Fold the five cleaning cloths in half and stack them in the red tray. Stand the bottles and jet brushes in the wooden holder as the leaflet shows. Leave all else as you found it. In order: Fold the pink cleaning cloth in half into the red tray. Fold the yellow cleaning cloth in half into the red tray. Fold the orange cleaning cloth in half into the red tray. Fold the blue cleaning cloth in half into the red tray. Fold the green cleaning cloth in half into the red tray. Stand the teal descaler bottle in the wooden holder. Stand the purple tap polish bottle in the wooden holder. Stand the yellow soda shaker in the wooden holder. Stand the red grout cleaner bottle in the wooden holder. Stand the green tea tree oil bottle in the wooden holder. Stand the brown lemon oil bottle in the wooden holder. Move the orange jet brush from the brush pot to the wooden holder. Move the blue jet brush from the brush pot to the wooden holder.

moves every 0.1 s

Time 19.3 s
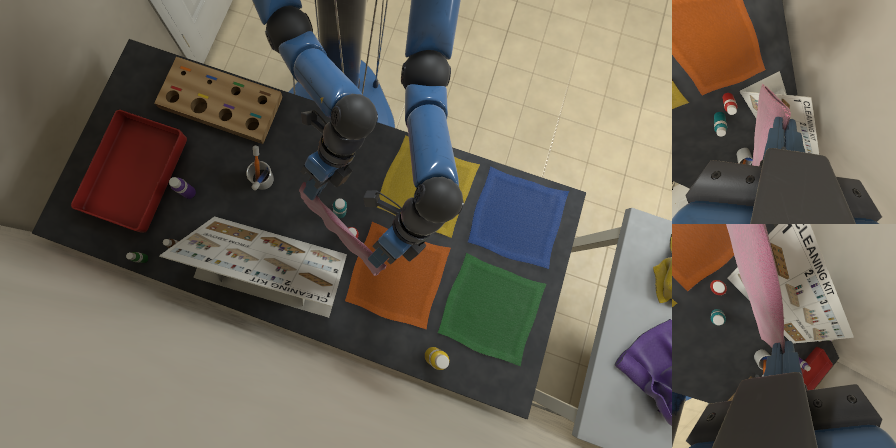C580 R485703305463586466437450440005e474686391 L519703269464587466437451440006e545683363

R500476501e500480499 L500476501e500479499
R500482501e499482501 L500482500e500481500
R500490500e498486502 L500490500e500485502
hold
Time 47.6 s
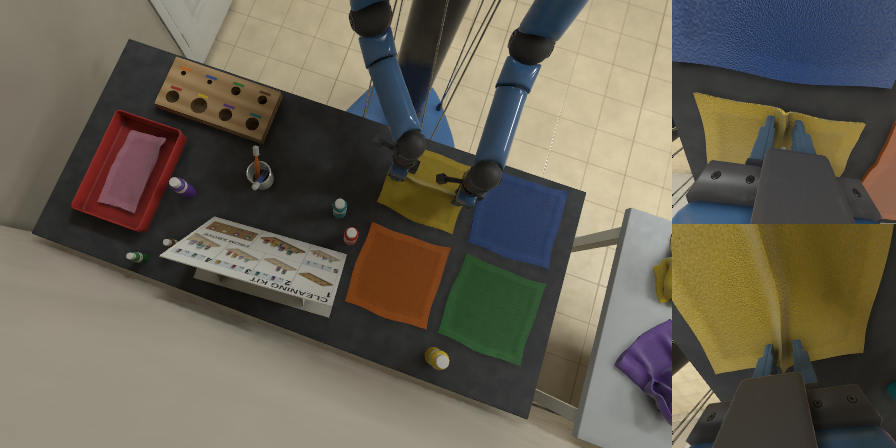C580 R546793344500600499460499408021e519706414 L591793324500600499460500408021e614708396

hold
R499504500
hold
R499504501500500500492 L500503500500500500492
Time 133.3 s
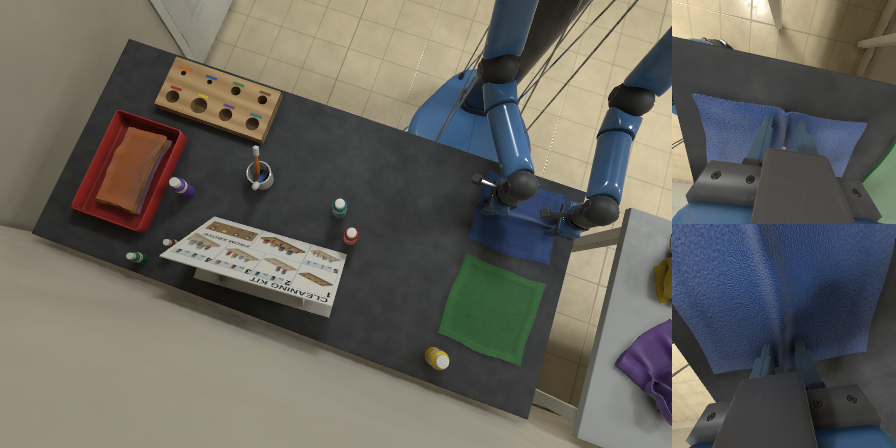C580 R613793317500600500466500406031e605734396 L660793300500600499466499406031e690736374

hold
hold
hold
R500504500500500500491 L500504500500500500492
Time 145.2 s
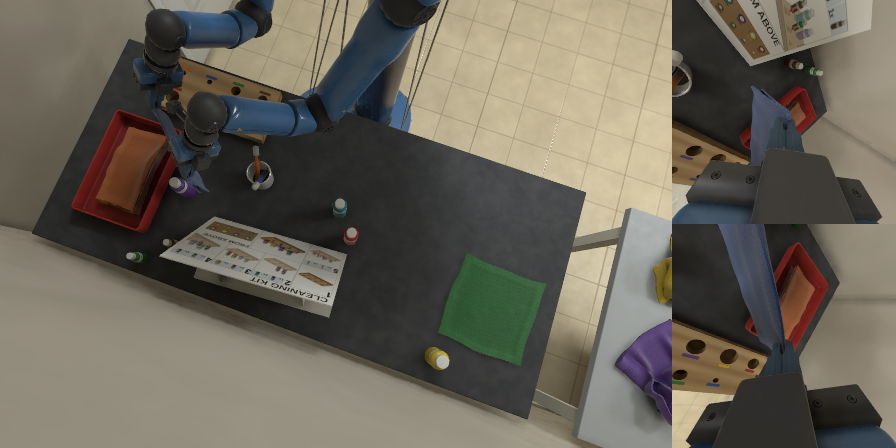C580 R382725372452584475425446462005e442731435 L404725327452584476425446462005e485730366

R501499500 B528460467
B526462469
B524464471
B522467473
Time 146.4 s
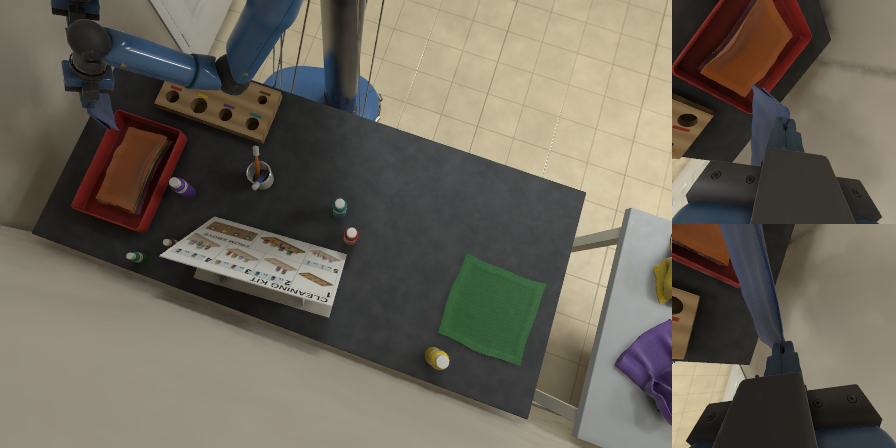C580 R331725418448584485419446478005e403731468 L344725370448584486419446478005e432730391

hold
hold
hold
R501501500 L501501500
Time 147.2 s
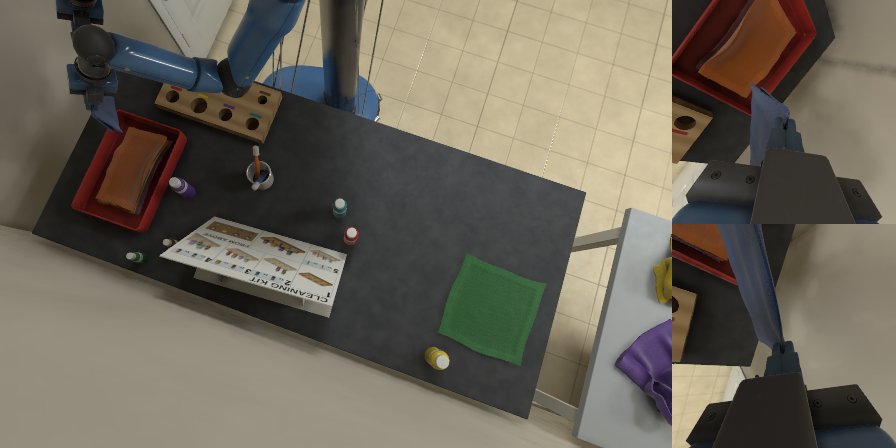C580 R331732419448584486419446479005e403737469 L344732371448584486419446479005e432736392

R501522500e501521501 L501522500e502521500
R501517500e499519499 L501517500e498519500
R501509500e497514497 L500509500e496514499
L500502500
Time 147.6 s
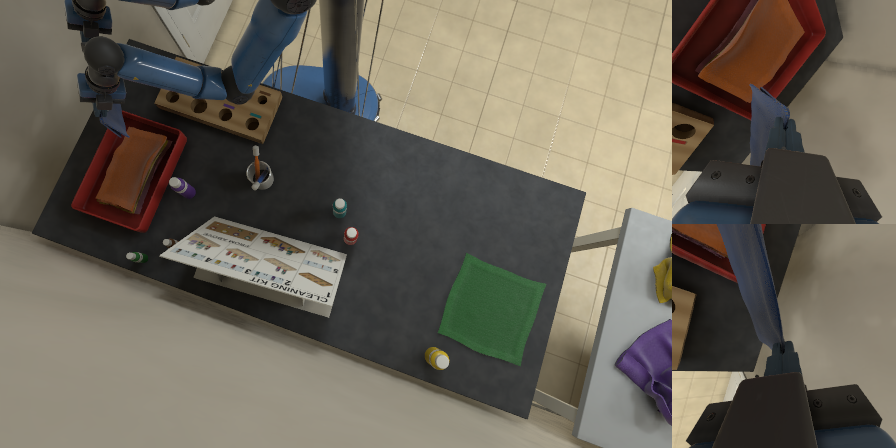C580 R331740419448584486419446479005e403745469 L344740371448584486419446479005e432745392

hold
hold
hold
hold
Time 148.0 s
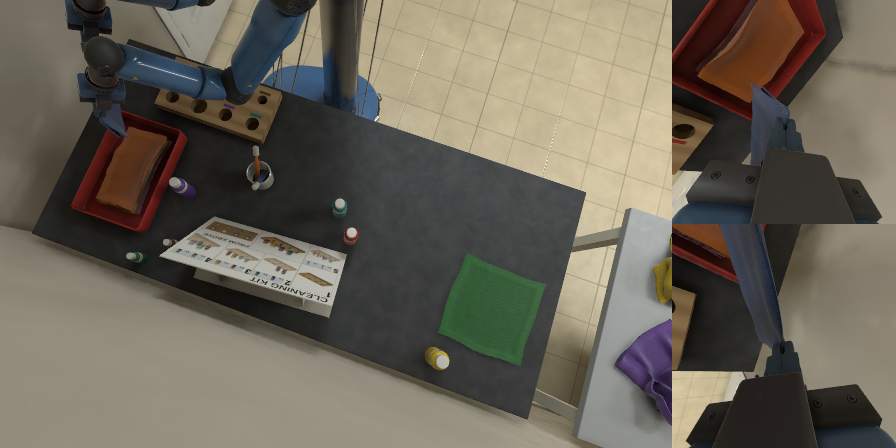C580 R331740419448584486419446479005e403745468 L344739371448584486419446479005e431745392

hold
hold
hold
hold
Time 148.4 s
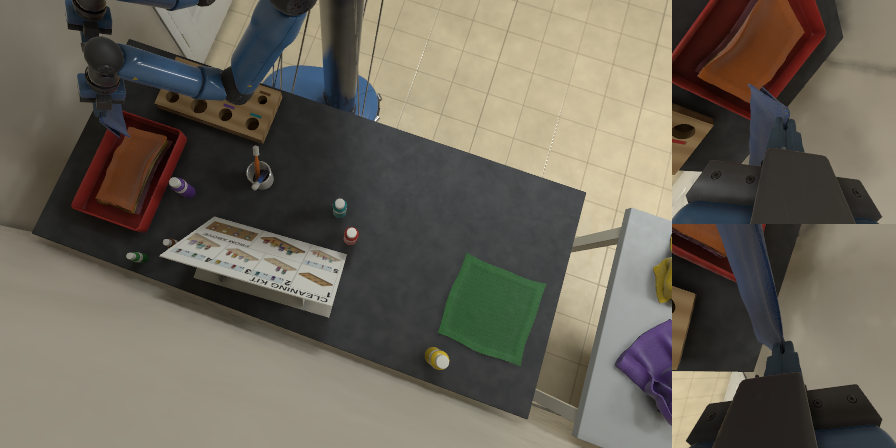C580 R331740419448584486419446479005e403745468 L344740371448584486419446479005e431745392

hold
hold
hold
hold
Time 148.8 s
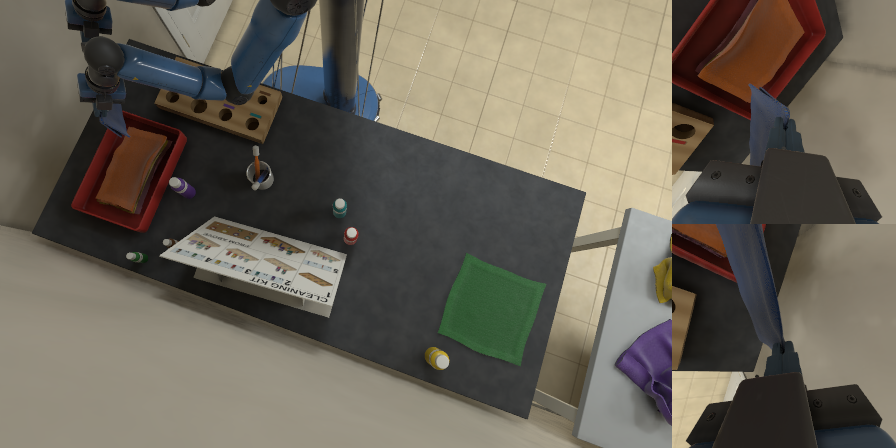C580 R331740419448584486419446479005e403745468 L344739371448584486419446479005e431745392

hold
hold
hold
hold
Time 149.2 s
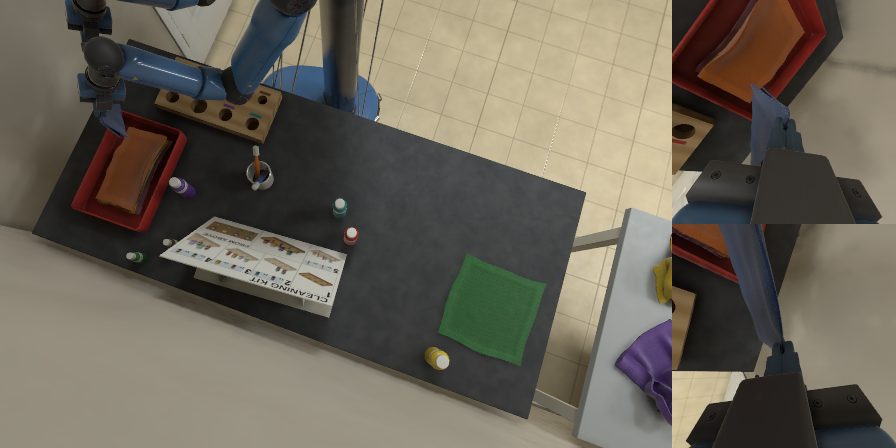C580 R331740419448584486419446479005e403745468 L344740371448584486419446479005e431745392

hold
hold
hold
hold
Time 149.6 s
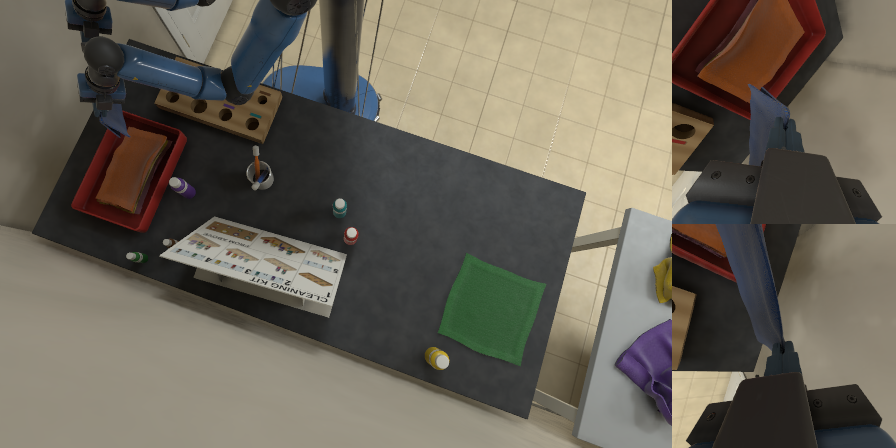C580 R331740419448584486419446479005e403745468 L344740371448584486419446479005e431745392

hold
hold
hold
hold
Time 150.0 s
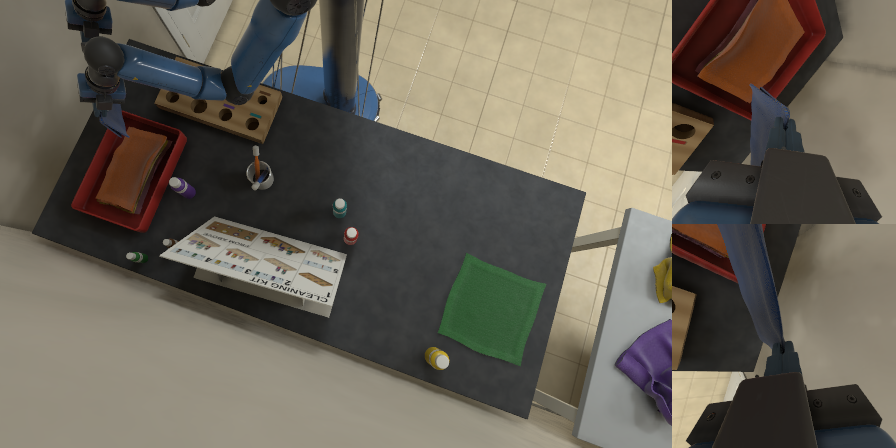C580 R331740419448584486419446479005e403745468 L344740371448584486419446479005e431745392

hold
hold
hold
hold
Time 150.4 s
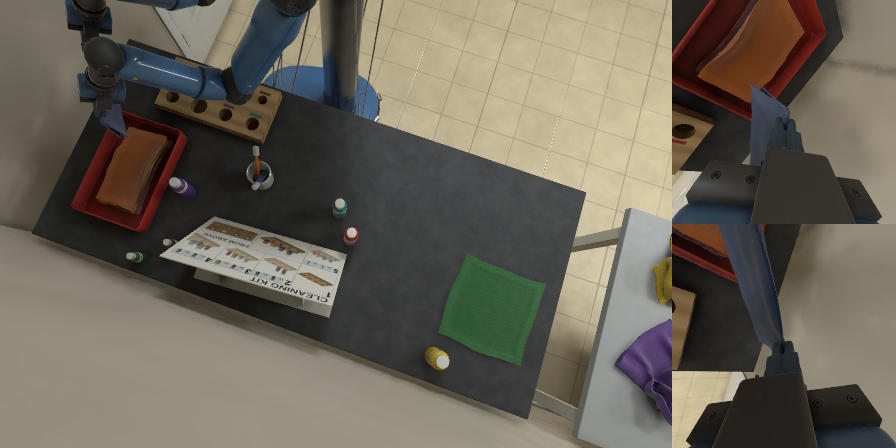C580 R331740419448584486419446479005e403745468 L344740371448584486419446479005e431745392

hold
hold
hold
hold
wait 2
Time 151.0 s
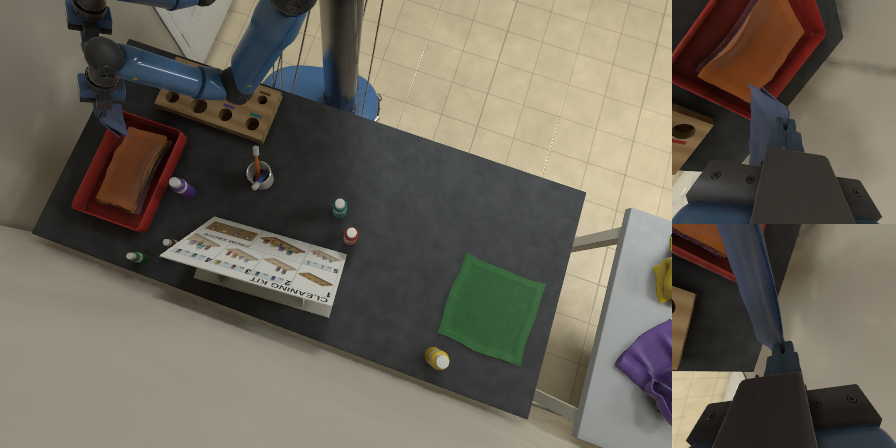C580 R331740419448584486419446479005e403745468 L344740371448584486419446479005e431745392

hold
hold
R500499497500502500500 L498500496500502500500
R501499494500504500500 L495500492500504500500
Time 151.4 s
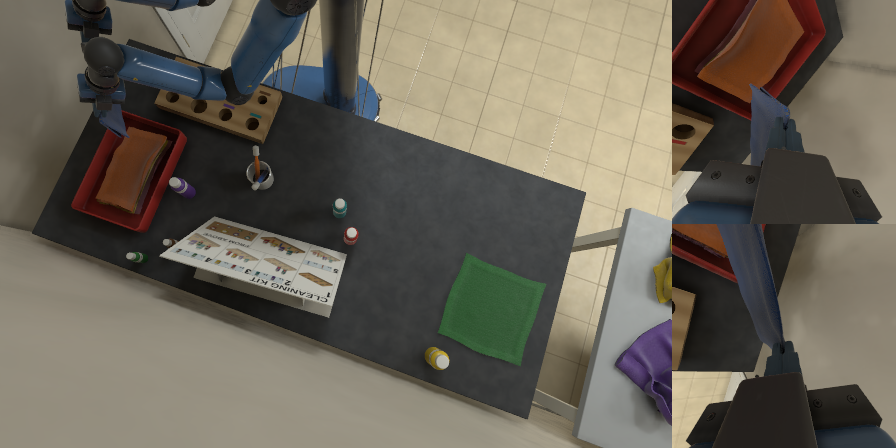C580 R331740418448584486418446479005e403745468 L343740370448584487418446479005e431745391

R501500490500505500500 L493499487500505500500
R502500486500506500500 L491500484500507500500
R503500483500509500500 L488500480500508500500
R503500480500510500500 L487500478500509500500
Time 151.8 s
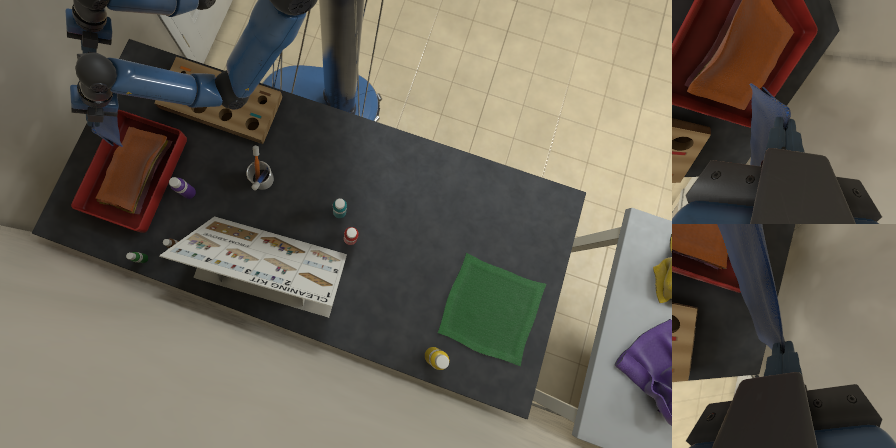C580 R332740412447584492417446488005e403742463 L339740363447584492417446487005e428742386

R503500479500510500500 L486500477499510500500
R503500478499510500500 L485500476499511501500
R504501477499511500500 L486501476500511501500
R504501477500511500500 L486501477500511500500
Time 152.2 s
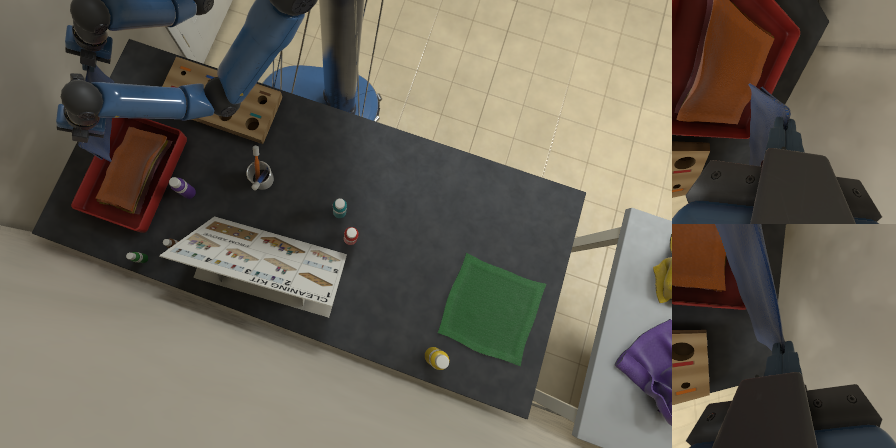C580 R333740402446584500416446502005e402738455 L332740353446584501416446501005e424737379

R503501476500511500500 L485501477500511500500
R503502475500510500500 L485502476500510500500
R503503474500510500500 L486503476499510500500
R504504474499510499500 L486504477499510499500
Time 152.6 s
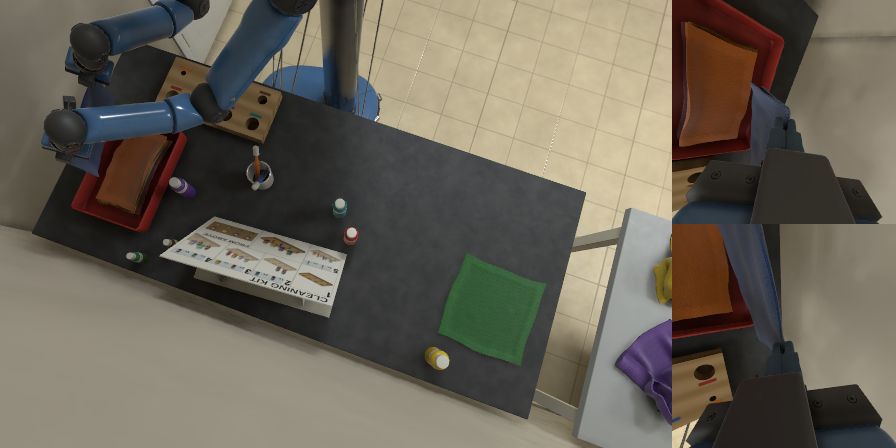C580 R334741391447584509417446515005e402730446 L325741342447584510417446515005e419729370

R504507474499510499500 L487507478499510499500
R502510475499509498500 L488510479499509499500
R502515478499507498500 L490515481499507499500
R503520482499506498500 L493519484499506498500
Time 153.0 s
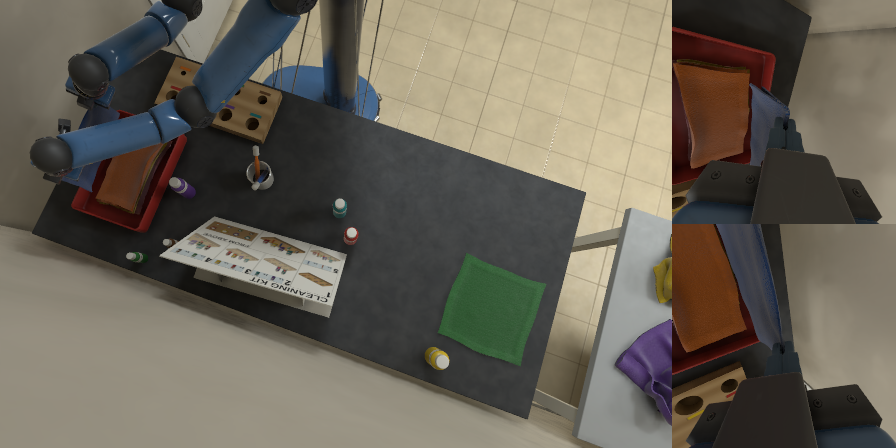C580 R335746380451586516419448526005e401721437 L320746333451586516419448527005e414719364

R504524489 L499523490
R506526495499501499500 L505525496
R512525497 L512525497
R518522496 L517522495499500499500
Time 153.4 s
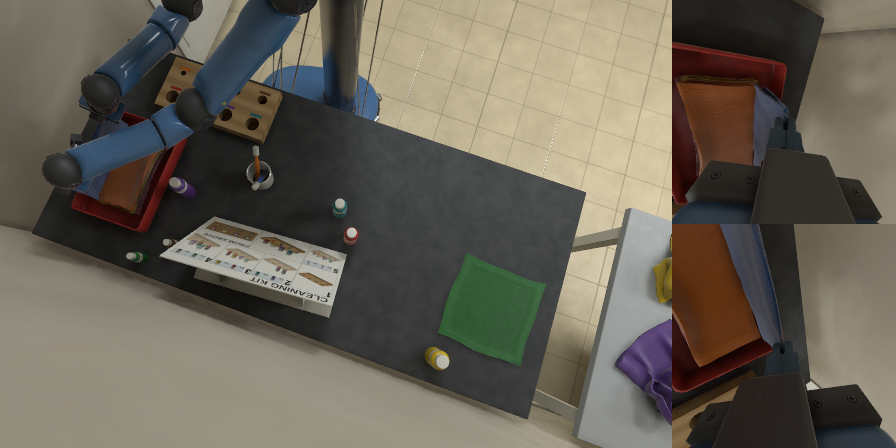C580 R338757376453586517419450530005e402720436 L321758330452586517419449529005e416720362

R520521494 L520520494
R520520493 L521520493500500500500
R521519493 L521520493
R521519494 L520519493
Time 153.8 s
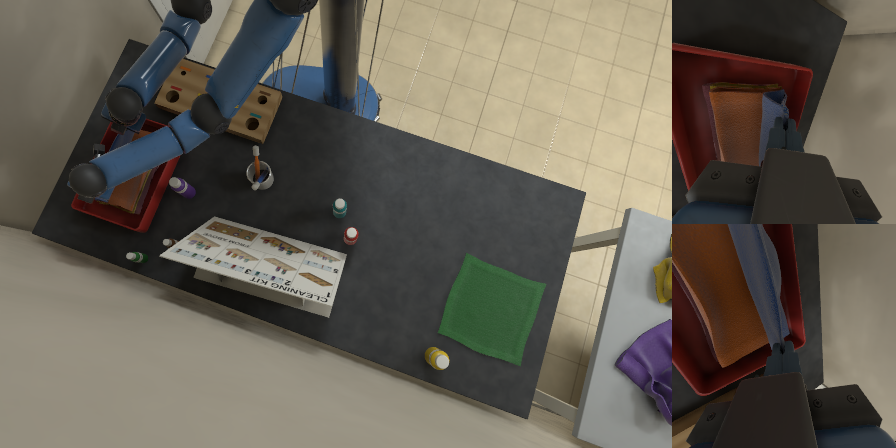C580 R347767373453586517419450529005e407723436 L330767326453587517419450529005e422727363

R521519493 L521519493
R521519493 L521519493
R522518493 L521518493
R520517494 L520517494
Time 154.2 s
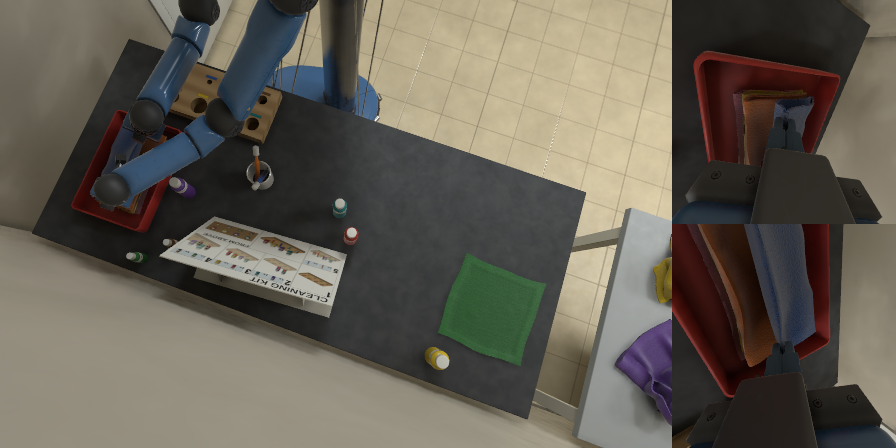C580 R356775370453586517419450529005e412724435 L339775323453587517419450529005e429733363

R518515494 L518515494
R515513495 L515513495
R512510496 L512510496
R509507498 L509507497
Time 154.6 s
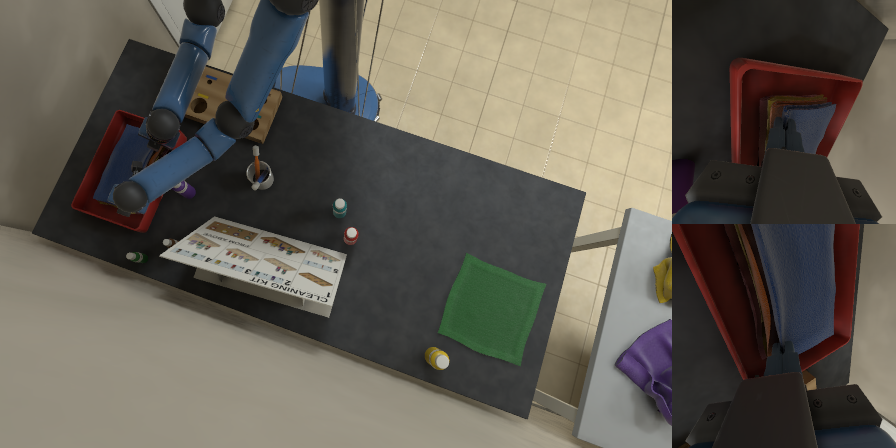C580 R363781367452586517419450529005e415723434 L346781321453586517419450529005e434737364

R505503499 L505504499
R502501500500500499500
R500500500
hold
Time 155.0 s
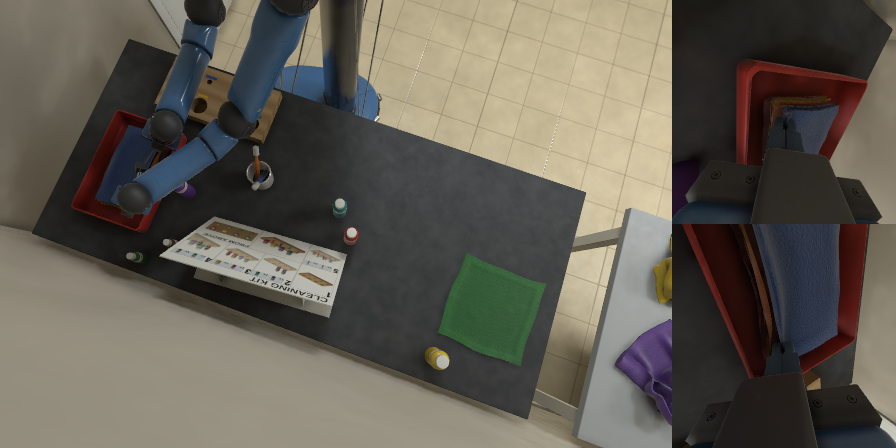C580 R364782367453587517418450529005e415723433 L347782320453587517419450529005e435737364

R500500500500500500510 L500500500500500500510
R500499500500500500509 L500499500500500500508
R501499500500500500520 L501499500500500500520
R501498500 L501498499
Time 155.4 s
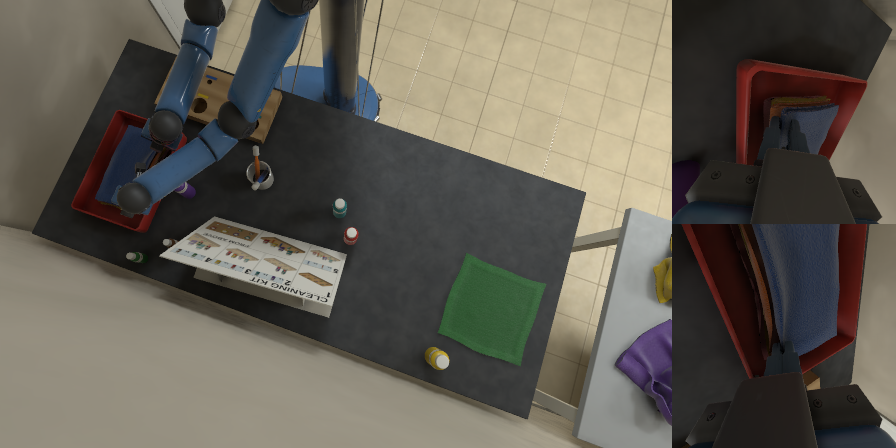C580 R364782367453587517418450529005e415723433 L348782320453586517419450529013e435737364

R502498500500500500529 L502497499500500500521
R503496499 L502496499
R503495499500500500507 L503496500500500500504
R504494499 L505494499
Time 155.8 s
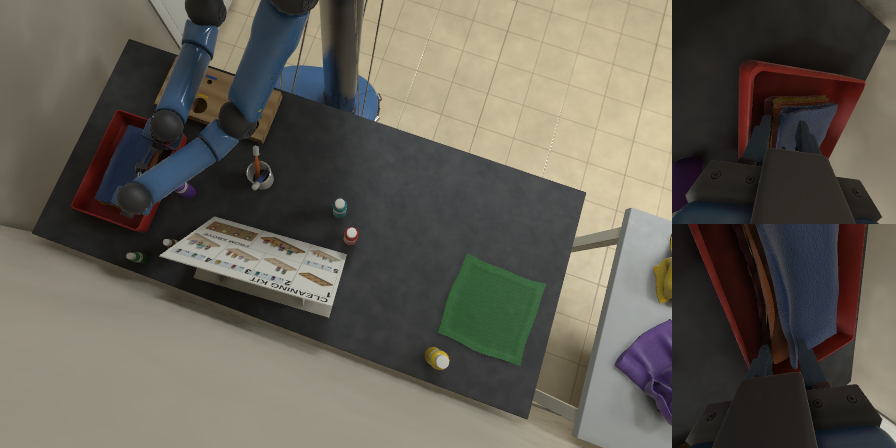C580 R365781366453587517418450529038e416723433 L348781320453586517419450529037e435738364

R505493499500500500503 L505493499500500500504
R505490499 L505490499
R504487499500500500504 L504487499500500500503
R501485502 L502485501500500499500
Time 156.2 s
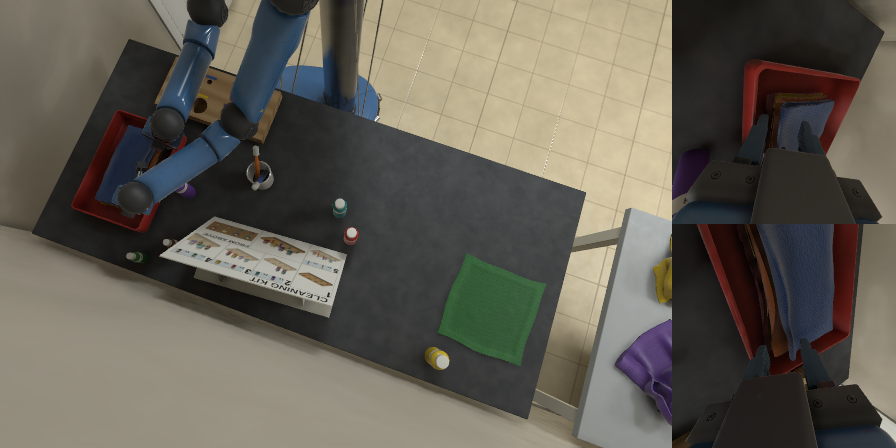C580 R367777366453587517418450529045e417724433 L351777319453586517419450529044e436738363

R497484506500499500504 L500484505500499499504
R491483514500496499500 L497482513500496499500
R486482523500494498500 L496481520500494498503
R481483530500492498500 L495482526499492498500
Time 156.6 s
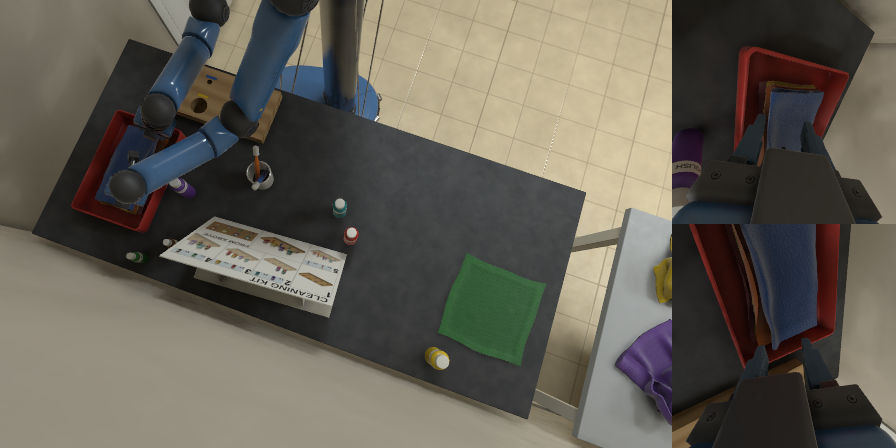C580 R364769372454587514416452525049e416730439 L350769324454587514416452525051e436739366

R478485534500491498505 L494485531499491497500
R477487536500490497500 L493487533500491497500
R476488536500490497500 L493489533500490497504
R475490536500490497500 L493490533500490497500
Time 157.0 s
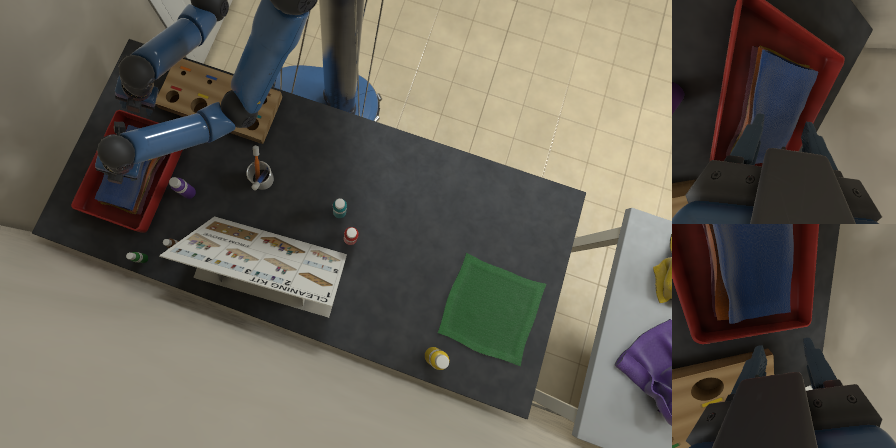C580 R354763388456589506411455512054e412739451 L347763338456590506411456512055e435742375

R476491536500490497503 L493491534500490497500
R476492536500490497500 L494492535500490497500
R476492535500490497500 L494492536500490497503
R477493533501491498500 L494493534500491497500
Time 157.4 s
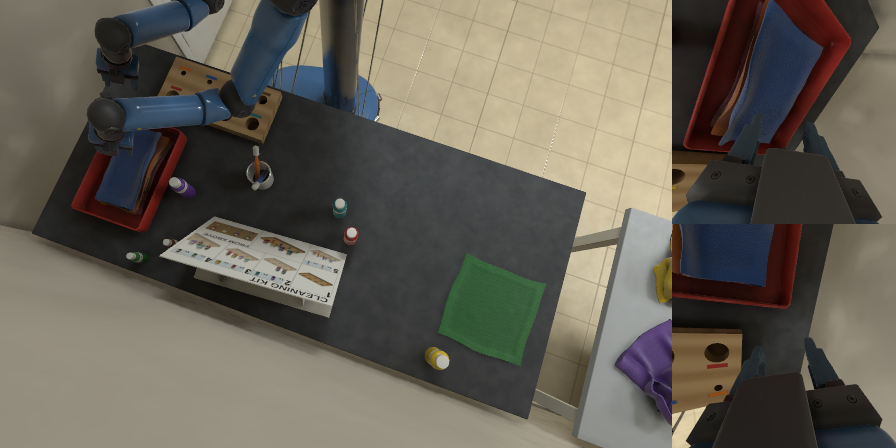C580 R343759404460592499408460497057e408744462 L345759354460592499408460498058e433744383

R480495529501492498500 L494495529500492498500
R485496522500494498500 L496497523500493498500
R489497515500496499500 L498497516501495498500
R494498508 L499498508
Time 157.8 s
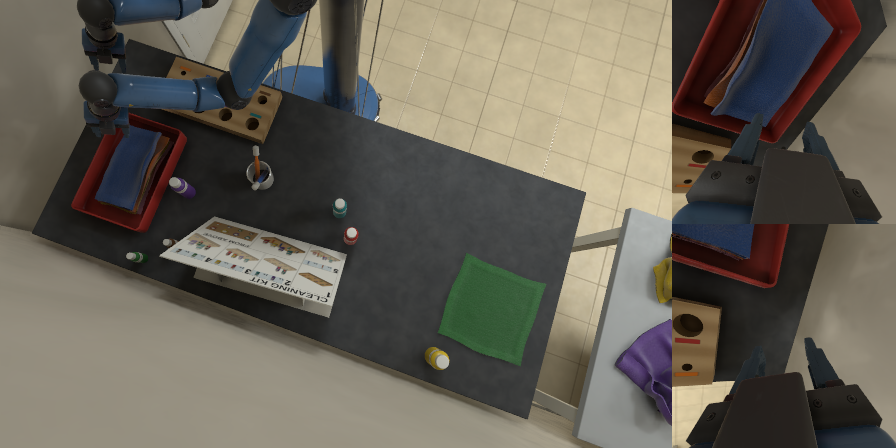C580 R336757414463593495408462488057e404745467 L343757365463593495408463488058e430743388

L500499502500500500500
R500500499500500500500 L500500500
R501500499 L500500500
L500499500
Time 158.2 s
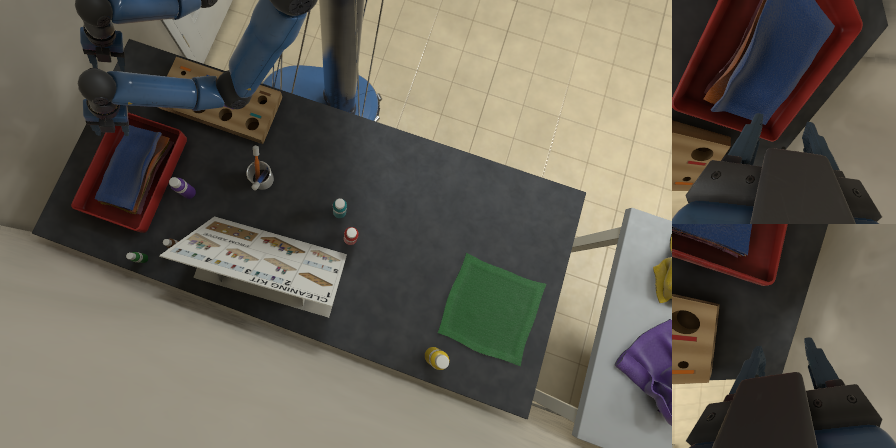C580 R336757415463593495408463488057e404745467 L343757365463593495408463488058e430743388

R500494501e500495500 L500494500e500495500
R500486501e500486500 L500487500e500487500
R500480500e500480500 L501480500e500481500
R501479500e500479499 L501478500e500479500
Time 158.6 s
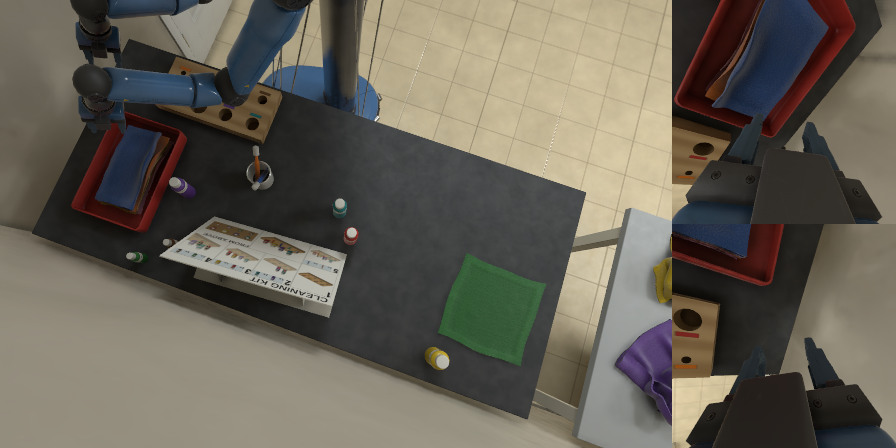C580 R336752415463593495408462488057e404740467 L343752365463593495408463488058e430738388

R501481500e501480500 L500481500e501480500
R500487500e501486500 L500488500e501486500
hold
hold
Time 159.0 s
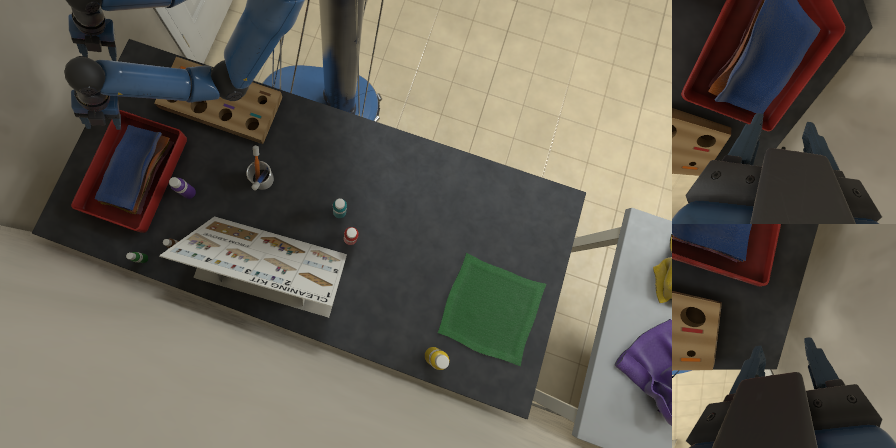C580 R336746415463593495408462488057e404734467 L343746365463593495408463488058e430732388

R500500500
hold
hold
B500500501
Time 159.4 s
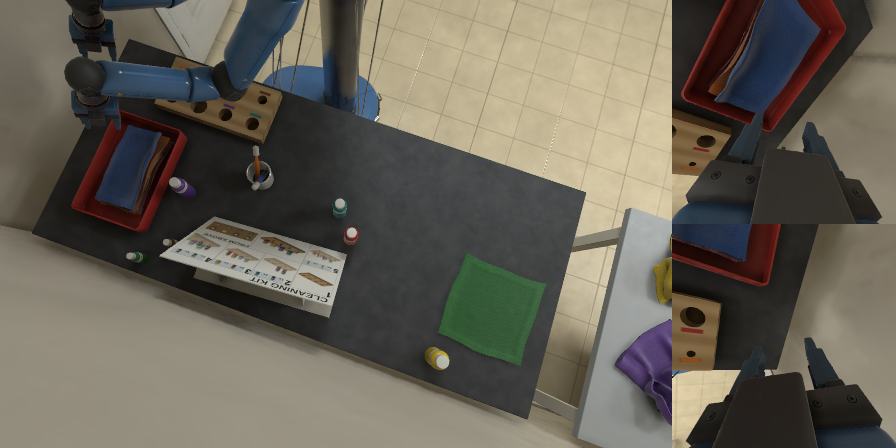C580 R336746415463593495408463488057e404734467 L343746365463593495408463488058e430732388

B497504505
B493510510
B488516517
B484521523
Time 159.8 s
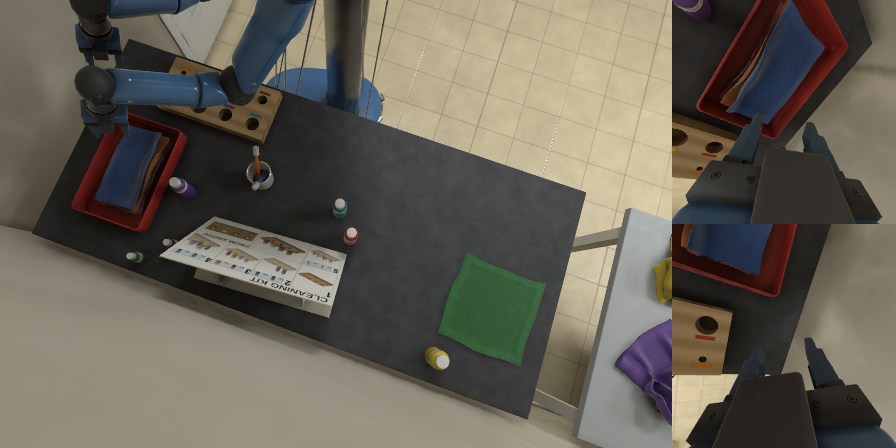C580 R342747407463593493409463484057e408734463 L351747357464593493408463484058e436732384

B480526528
B476530533
B474533537
B472535540
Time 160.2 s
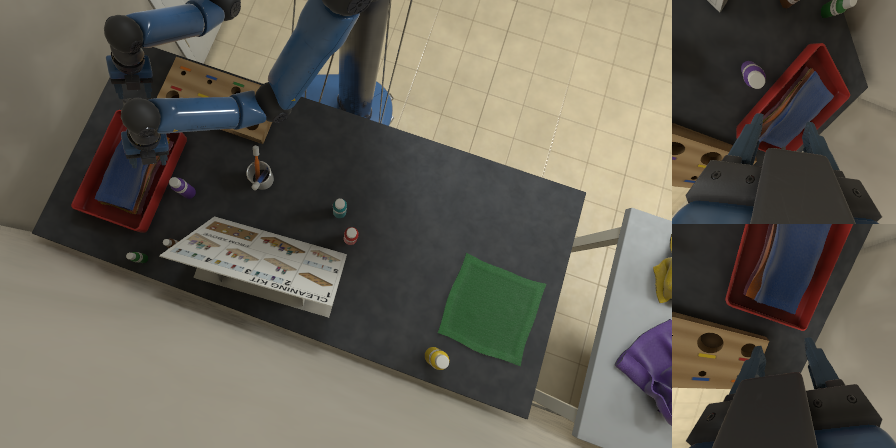C580 R365746384464593490411463474057e423734448 L379746336464593490411463475058e459732373

B470538543
B468540545
B467541546
B467540547
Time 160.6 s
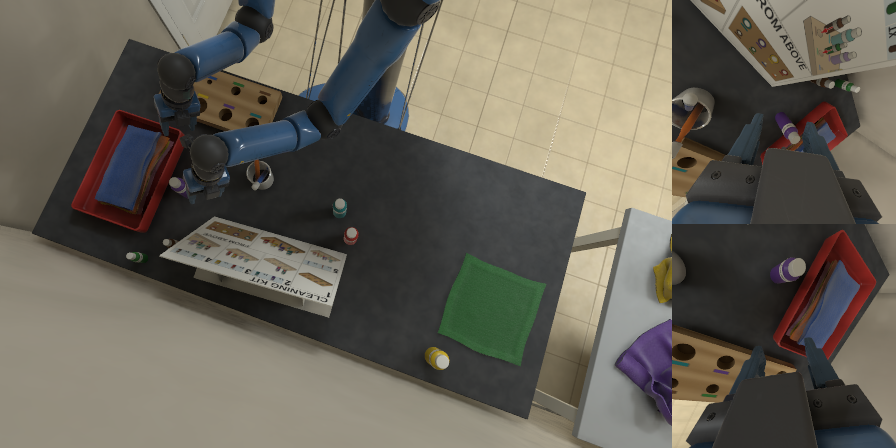C580 R393746362466593485415463464057e445734431 L413747316466593486414463464058e491732361

B467540546
B469539544
B471536541
B474533538
